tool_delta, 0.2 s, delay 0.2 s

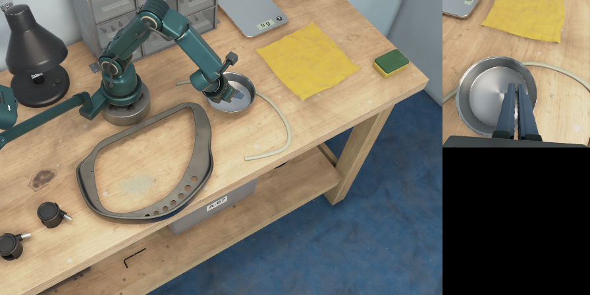R 89 1131 895, 44 78 44, 69 1 -72, 4. Camera 1194, 3 84 53, 100 -4 0

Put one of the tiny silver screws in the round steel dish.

R493467535496493505501
